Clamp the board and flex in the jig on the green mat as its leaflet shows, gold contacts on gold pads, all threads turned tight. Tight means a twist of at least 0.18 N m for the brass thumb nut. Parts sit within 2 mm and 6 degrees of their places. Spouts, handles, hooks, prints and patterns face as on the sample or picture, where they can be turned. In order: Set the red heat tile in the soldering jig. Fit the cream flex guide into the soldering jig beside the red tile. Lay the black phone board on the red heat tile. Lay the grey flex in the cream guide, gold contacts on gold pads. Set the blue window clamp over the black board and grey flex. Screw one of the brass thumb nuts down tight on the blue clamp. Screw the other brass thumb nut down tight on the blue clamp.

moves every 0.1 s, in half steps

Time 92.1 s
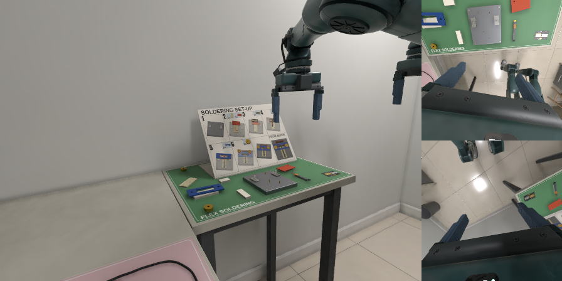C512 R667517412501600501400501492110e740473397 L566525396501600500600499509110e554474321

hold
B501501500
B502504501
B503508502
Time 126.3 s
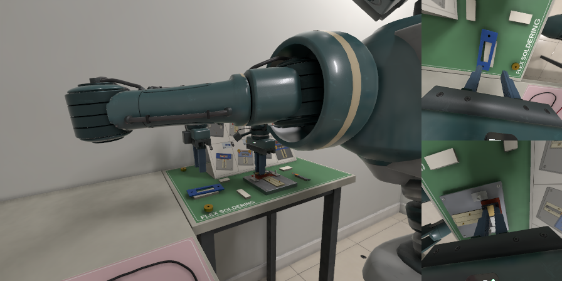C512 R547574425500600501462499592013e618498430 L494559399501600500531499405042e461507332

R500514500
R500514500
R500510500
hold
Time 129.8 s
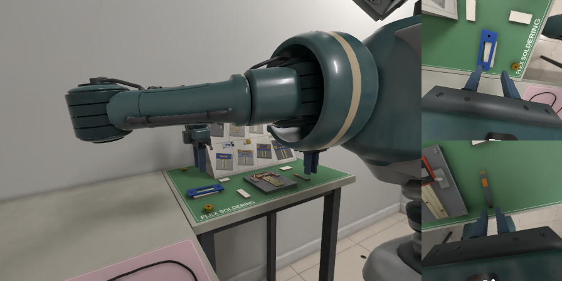C512 R588573415500600501592499539018e651484434 L494559399501600500531499405042e461507332

R498528499
R498530499
R500522500e492506502
R500512500
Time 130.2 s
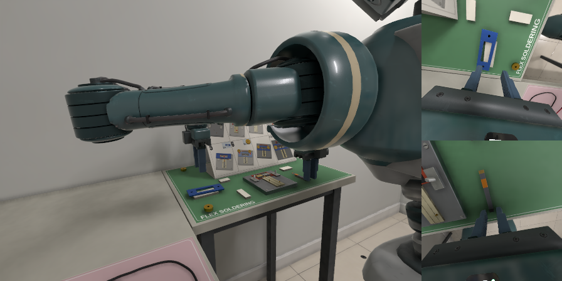C512 R588579414500600501592499539021e649487435 L494559399501600500531499405042e461507332

hold
hold
hold
R500500500500502500497
R500500500500502500496
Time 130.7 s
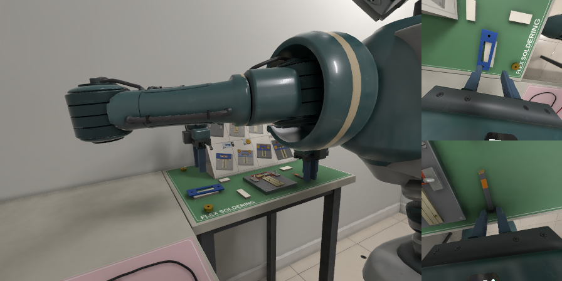C512 R587579414500600501592499538020e649487435 L494559399501600500531499405042e461507332

hold
R500500500500500500497
hold
R500500500500500500497
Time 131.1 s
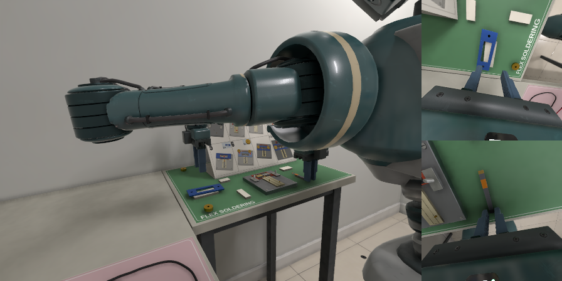C512 R587579414500600501593499538014e649487435 L494559399501600500531499405042e461507332

hold
R500500500500500500497
hold
hold
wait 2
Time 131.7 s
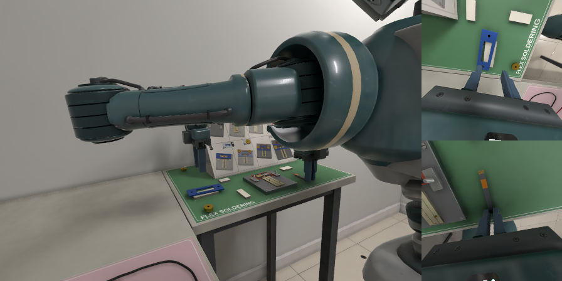C512 R587579414500600501593499538008e649487435 L494559399501600500531499405042e461507332

R500482500
R496462500
R479454492
R456456484
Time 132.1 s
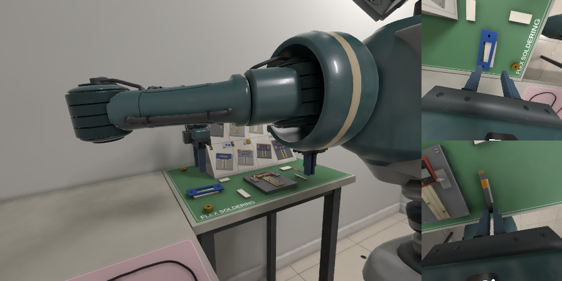C512 R586573414500600501593499538008e649483434 L494559399501600500531499405042e461507332

R424474475498498499500
R400492467
R395502464498500499500
R408508467498500499500
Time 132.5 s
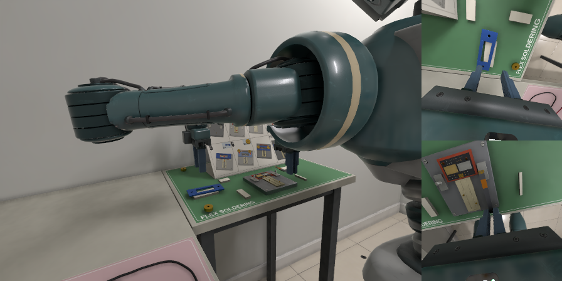C512 R566569407501600500592499538008e630485431 L494559399501600500531499405042e461507332

R443520479e441514485
R475528492
R493520500499500502500
hold
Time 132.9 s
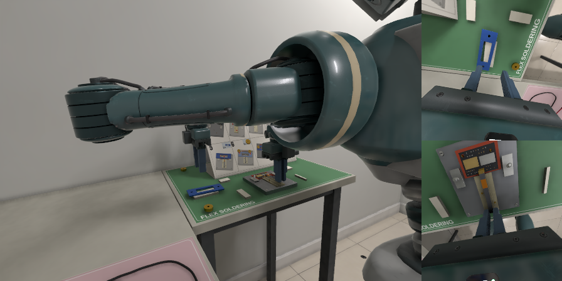C512 R558574404502600500592499539008e621488429 L494559399501600500531499405042e461507332

hold
hold
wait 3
R500504500
R500510500502498501500
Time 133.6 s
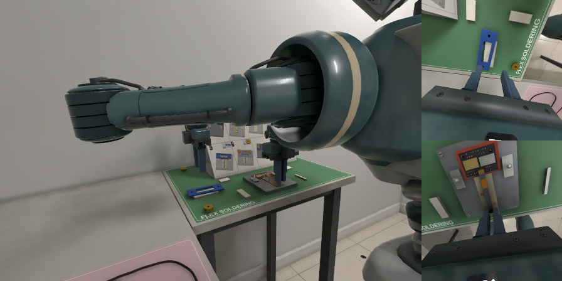C512 R558574405501600499592499539008e621488429 L494559399501600500531499405042e461507332

R500512500
R501512498
R498508499
hold
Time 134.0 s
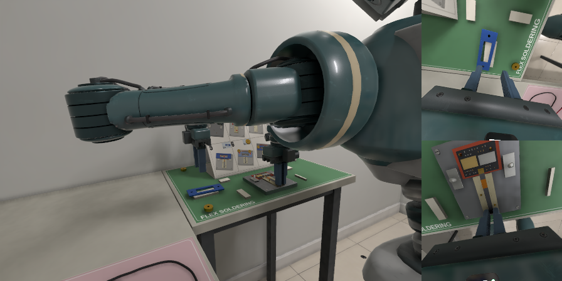C512 R558577404501600500592499539008e620489429 L494559399501600500531499405042e461507332

R500500500
hold
hold
hold
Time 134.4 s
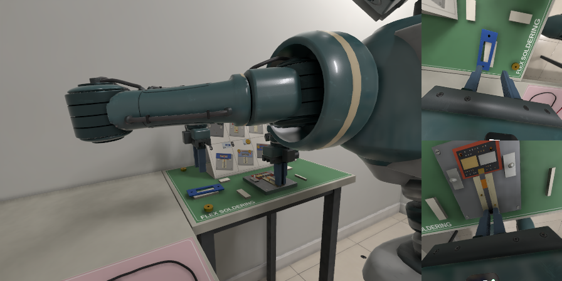C512 R558577404501600500592499539008e620489429 L494559399501600500531499405042e461507332

R500500500500500500507
hold
hold
hold
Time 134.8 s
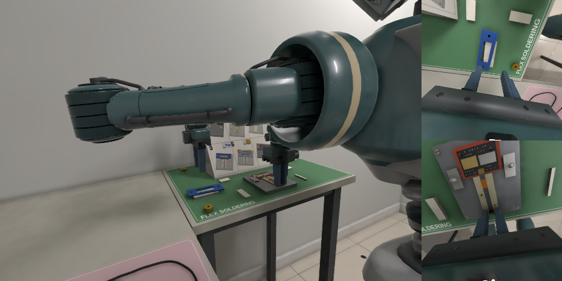C512 R558577404501600500592499539015e620489429 L494559399501600500531499405042e461507332

R500482500 L504514505500500500513
R506464501 L509530512
R533458508 L512550519
R563464515 L513560524e502512532
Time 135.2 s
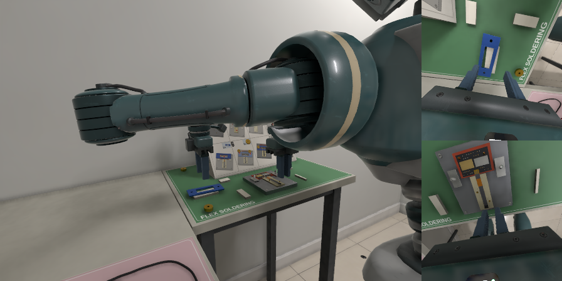C512 R563569406501600500592499539015e625485430 L496567402501600499531499405055e461509335

R590470522 L514552523e500508526
R606476525 L509534515
R614480528 L506518506
R617480527
